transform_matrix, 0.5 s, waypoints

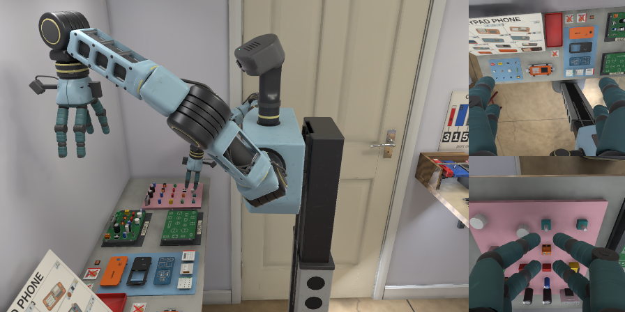R 358 -377 61, 20 2 -98, -8 100 0, 13, tips 19 -14 131, 19 15 131, -19 15 131, -19 -15 131. L 454 295 534, 0 0 -100, 0 -100 0, 112, tips 19 66 131, 19 -66 131, -19 -66 131, -19 66 131. Base. Camera 103 998 813, 4 -91 -41, -100 -5 0
right matrix: -0.978 -0.076 0.196 0.358 -0.074 0.997 0.018 -0.377 -0.197 0.003 -0.980 0.061; gripper: 0.013; thumb: 0.019 -0.014 0.131; index: 0.019 0.015 0.131; middle: -0.019 0.015 0.131; ring: -0.019 -0.015 0.131
left matrix: 1.000 0.000 -0.001 0.454 0.000 -1.000 -0.002 0.295 -0.001 0.002 -1.000 0.534; gripper: 0.112; thumb: 0.019 0.066 0.131; index: 0.019 -0.066 0.131; middle: -0.019 -0.066 0.131; ring: -0.019 0.066 0.131
base: 0.000 0.000 0.000

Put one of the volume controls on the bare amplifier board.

right matrix: -0.980 -0.072 0.188 0.364 -0.070 0.997 0.018 -0.377 -0.188 0.004 -0.982 0.041; index: 0.019 0.015 0.132; middle: -0.019 0.015 0.132; ring: -0.019 -0.015 0.132
left matrix: 1.000 0.000 0.000 0.454 0.000 -1.000 -0.003 0.296 0.000 0.003 -1.000 0.534
